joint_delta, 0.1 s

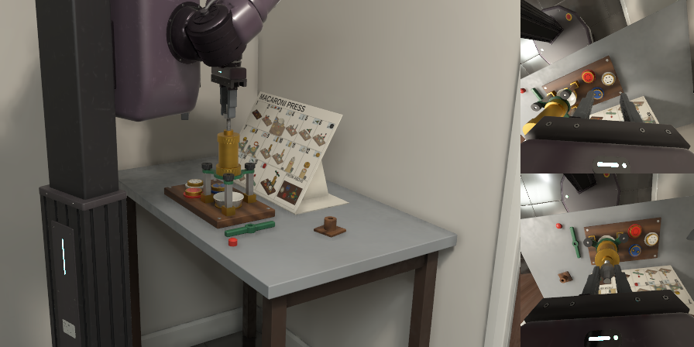R joints 126 12 -112 119 -60 24 35, 350 1 282, 0 0 -100, 33 95 0, 25. L joints 122 50 -124 126 -72 12 -63, 386 202 243, -1 0 -100, 72 70 -1, 47. Torso joints 750. Base. Camera -910 -1163 630, 74 61 -29, 64 -76 2

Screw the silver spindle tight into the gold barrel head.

R473509523496467487744475 L499499500499501499500500 T501 B500500500
